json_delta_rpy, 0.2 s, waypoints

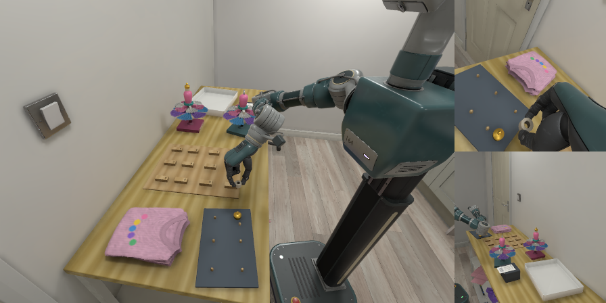R 429 -33 154, -2 19 -98, 98 17 1, 8, tips 15 30 124, 16 61 125, 7 45 63, -10 42 56, -22 42 51. Base. Camera 526 435 634, -10 -79 -60, -99 11 2

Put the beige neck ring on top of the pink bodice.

{"arm": {"position": {"x": 4.6, "y": -57.8, "z": 23.6}, "rotation": {"roll": -0.1, "pitch": 0.1, "yaw": 0.0}, "grip": 0.00, "thumb": {"thumb_x": 3.0, "thumb_y": 25.0, "thumb_z": -9.0}, "index": {"index_x": 4.0, "index_y": -24.0, "index_z": -10.0}, "middle": {"middle_x": 0.0, "middle_y": 0.1, "middle_z": 0.0}, "ring": {"ring_x": -0.4, "ring_y": -0.4, "ring_z": 0.5}, "little": {"little_x": 0.4, "little_y": 0.0, "little_z": -0.1}}}
